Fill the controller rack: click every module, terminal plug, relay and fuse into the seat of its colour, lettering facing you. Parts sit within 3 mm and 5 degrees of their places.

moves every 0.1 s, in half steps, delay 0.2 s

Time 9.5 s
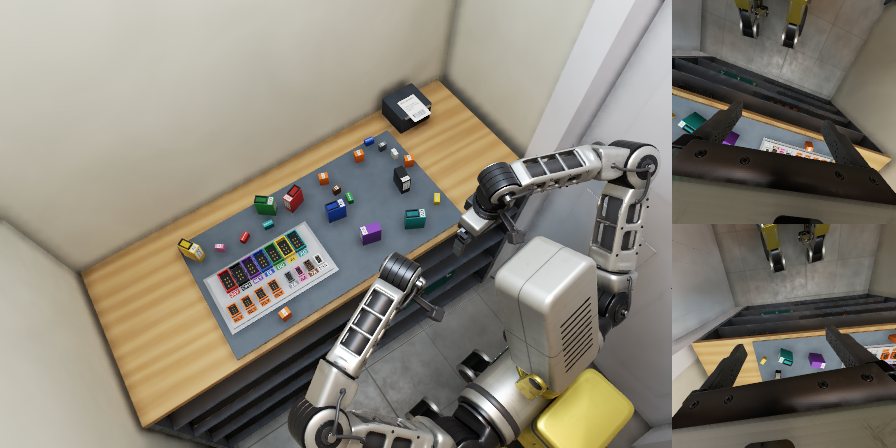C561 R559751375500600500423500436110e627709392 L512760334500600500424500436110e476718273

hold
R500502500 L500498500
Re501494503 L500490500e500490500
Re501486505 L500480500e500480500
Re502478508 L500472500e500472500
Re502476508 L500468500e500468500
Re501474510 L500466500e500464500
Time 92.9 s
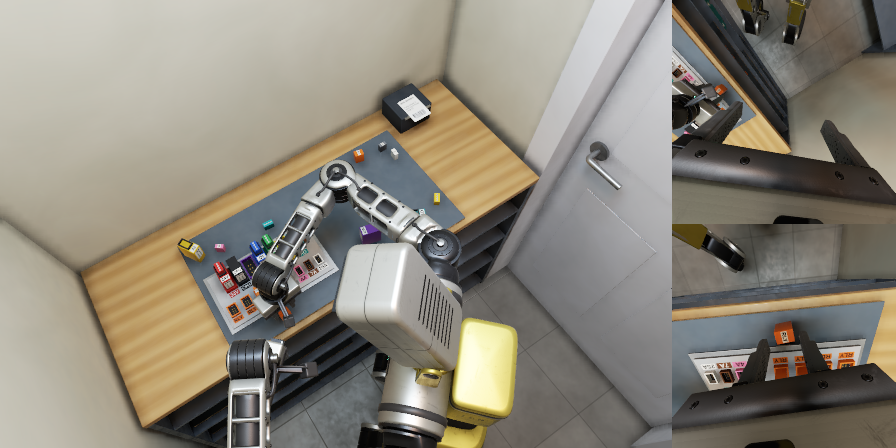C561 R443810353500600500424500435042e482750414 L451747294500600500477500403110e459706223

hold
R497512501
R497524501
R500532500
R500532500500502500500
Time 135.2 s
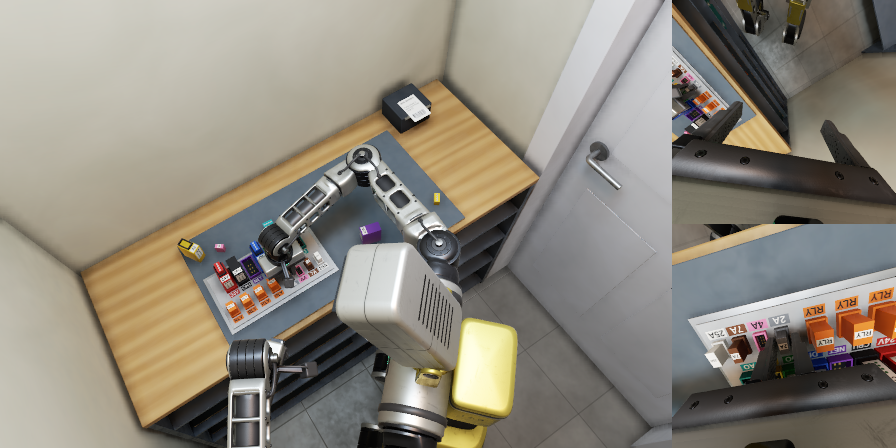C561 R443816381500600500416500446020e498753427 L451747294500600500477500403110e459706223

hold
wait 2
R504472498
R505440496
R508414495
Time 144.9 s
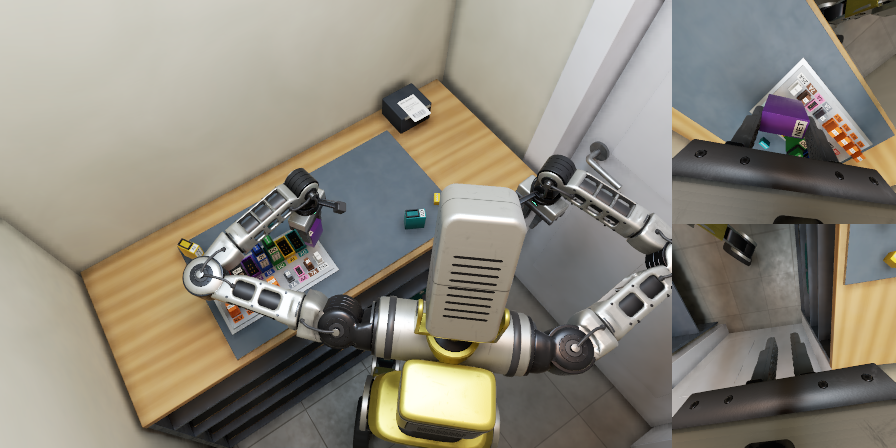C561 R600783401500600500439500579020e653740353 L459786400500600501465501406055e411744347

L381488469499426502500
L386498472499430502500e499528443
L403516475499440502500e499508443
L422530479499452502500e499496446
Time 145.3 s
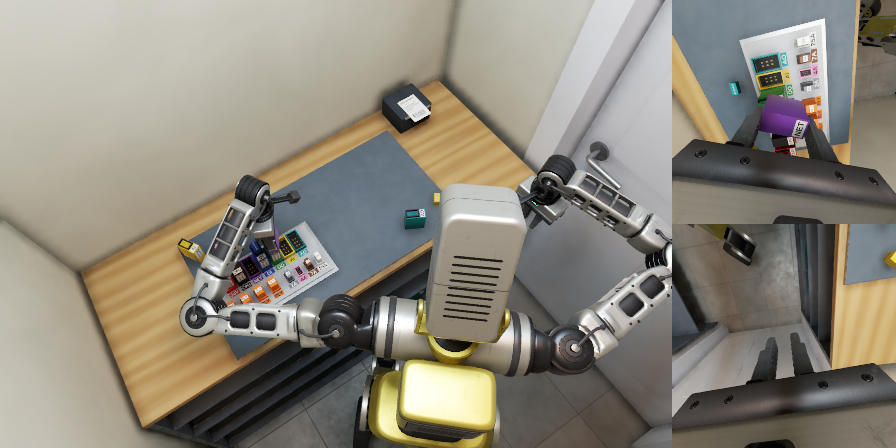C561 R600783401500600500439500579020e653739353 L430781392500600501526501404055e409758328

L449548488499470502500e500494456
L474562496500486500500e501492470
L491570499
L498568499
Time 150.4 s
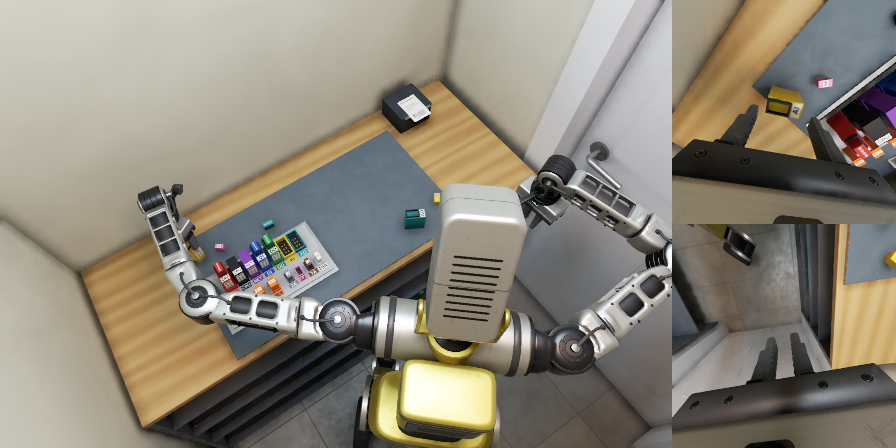C561 R600783401500600500439500579020e653739353 L372800400500600500591500458070e409749338

hold
L500516500
L501532503
L501542503
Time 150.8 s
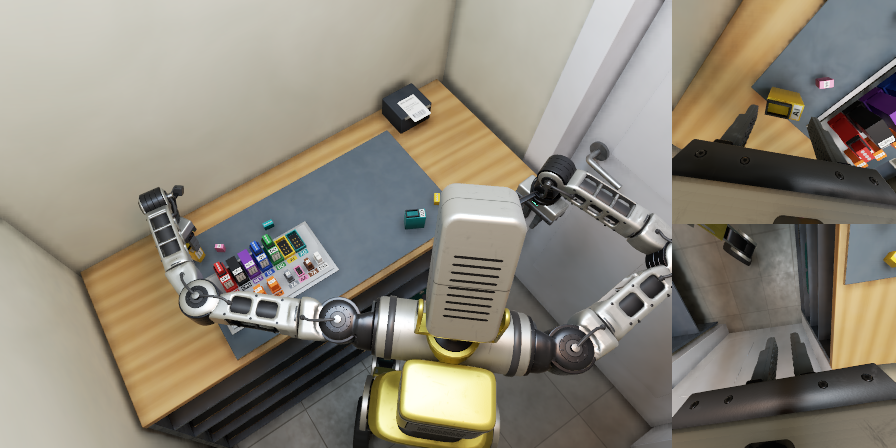C561 R600783401500600500439500579020e653739353 L372802400500600501591500457070e409749338

L502542501
L501532498
L498520499500502500476
hold
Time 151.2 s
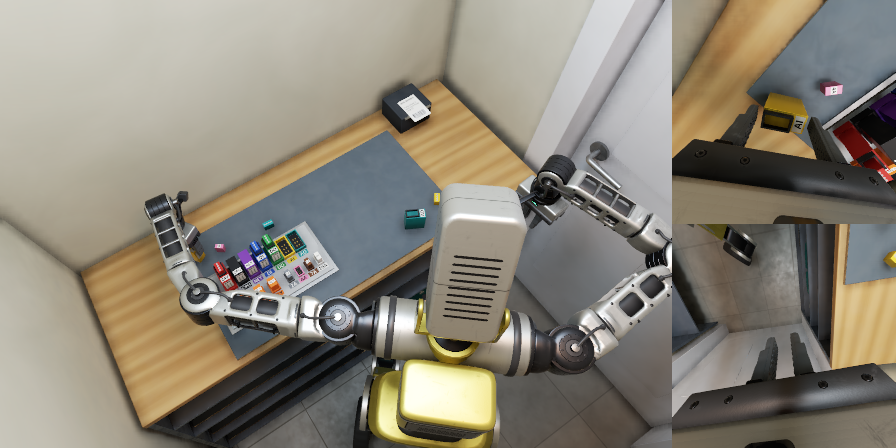C561 R600783401500600500439500579020e653739353 L372810401500600500590500457070e409750339

L500504500
hold
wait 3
L502482501
L506462501
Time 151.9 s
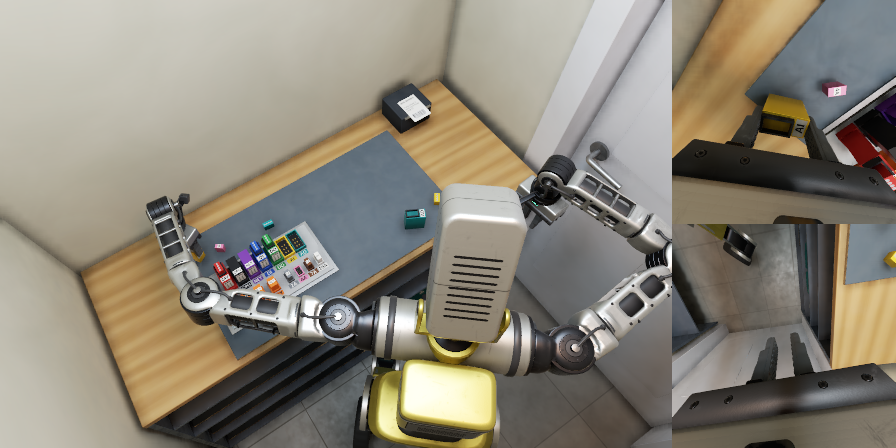C561 R600783401500600500439500579020e653739353 L372812401500600500590500457055e409750339

L528444500500506500500
L556434500500512500500
L582426502500520500500e498508476
L601424502498524499500e499508483
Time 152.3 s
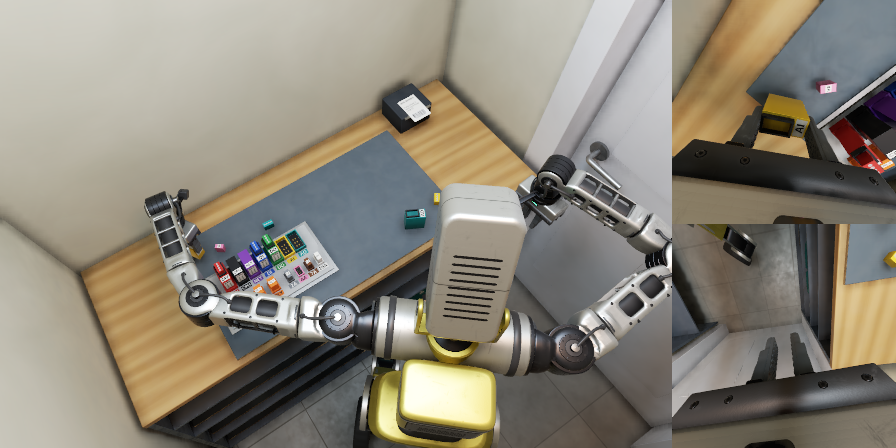C561 R600783401500600500439500579020e653740353 L375805401500600500589500455055e409750337

L612428503498526499500e500506493
L615434503498528499500
L615446503498528499500
L616458504498528499500
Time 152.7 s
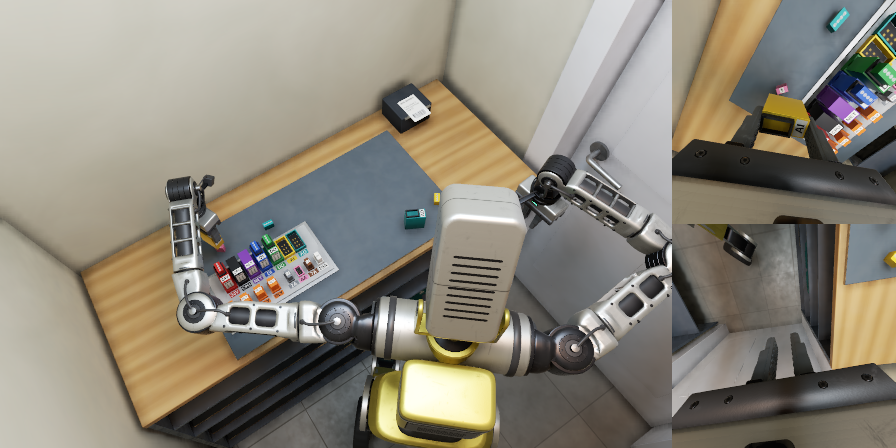C561 R600783401500600500439500579020e653740353 L395789402499600500581501441055e409751333

L616476504499528497500
L615494503499526497500
L603514503499524497500
L587532502498522499500
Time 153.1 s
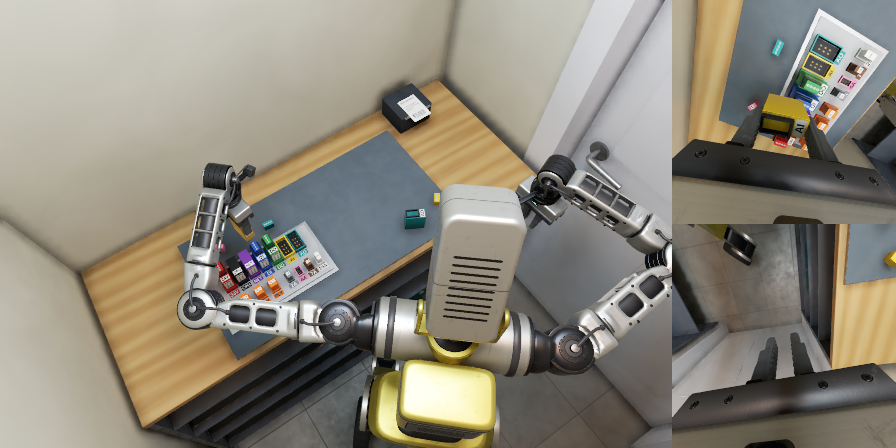C561 R600783401500600500439500579020e653740353 L419780403499600500567501426055e409750335

L559554502500514500500
L534570501501508498500
L514578499
L504574500
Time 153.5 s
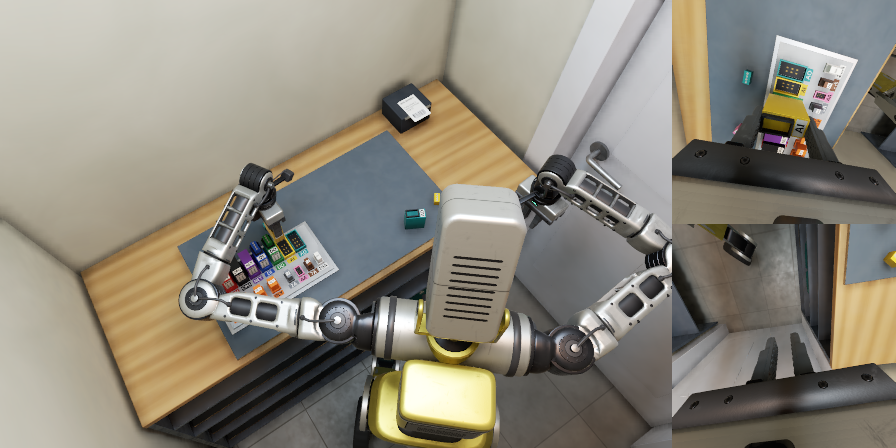C561 R600783401500600500439500579020e653740353 L438789404499600500555501417055e409749339

L500554500500500500500
L500532500
L500514500
hold
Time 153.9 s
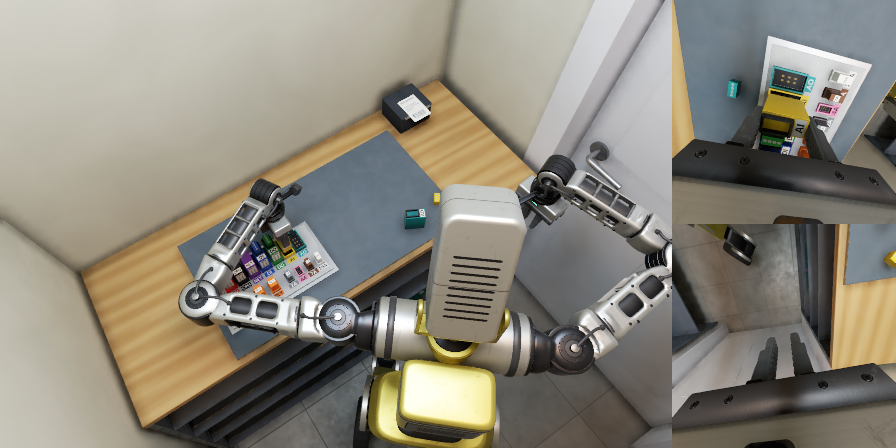C561 R600783401500600500439500579020e653740353 L439801403500600500554500416055e409750338

hold
hold
L500502500501500498500
L499508497
L499516497
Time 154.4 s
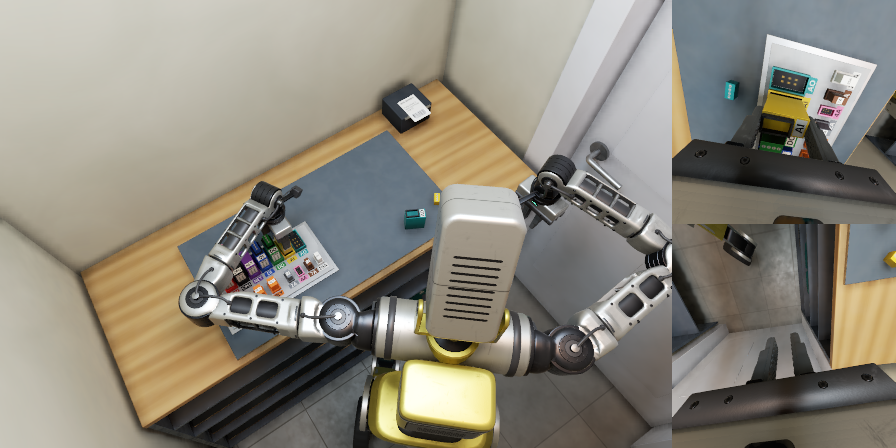C561 R600783401500600500439500579020e653740353 L439803403500600500554500416055e409750338

L498522499
L500526500
L500528500
L500532500
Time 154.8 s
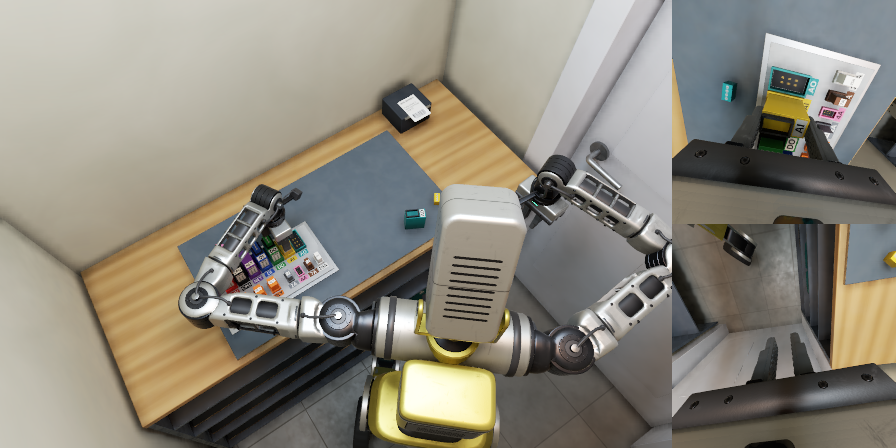C561 R600783401500600500439500579020e653740353 L439807403501600501554500416055e409750337

L500538500
L500534500
L498532499
L498516499
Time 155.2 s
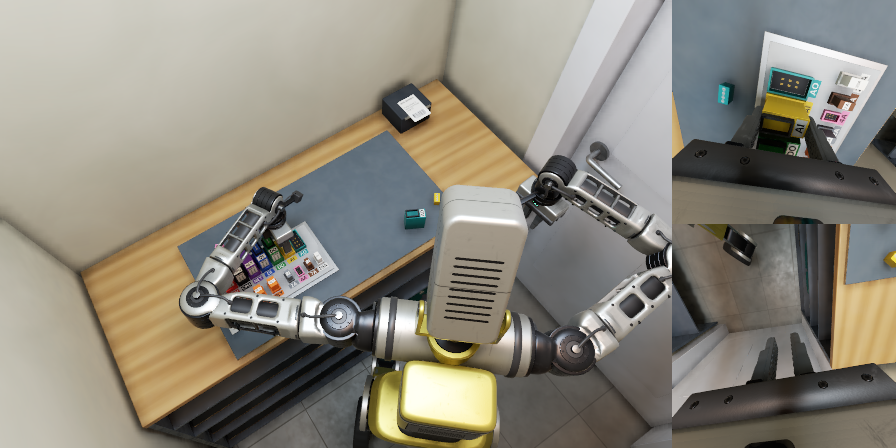C561 R600783400500600500439500579020e653740353 L439809403500600500554500416055e409750338

L498502499
L498498499
hold
hold
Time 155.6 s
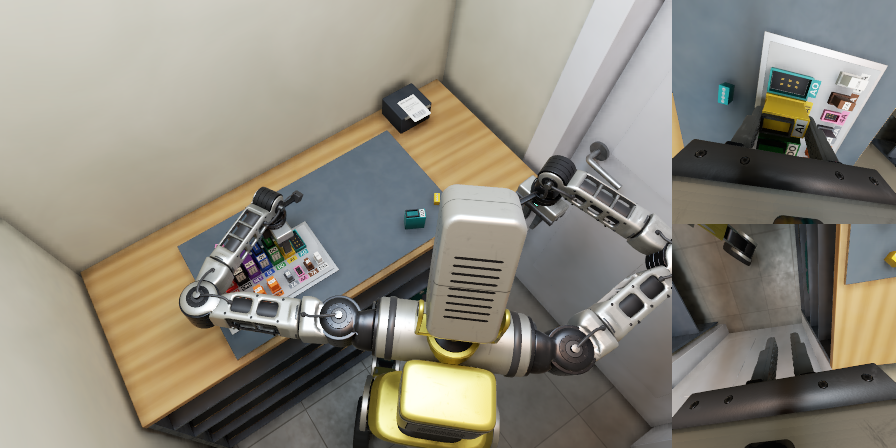C561 R600783401500600500439500580020e653740353 L439809403500600500554500416055e409750337

L500498500
L500498500500500500510
hold
hold
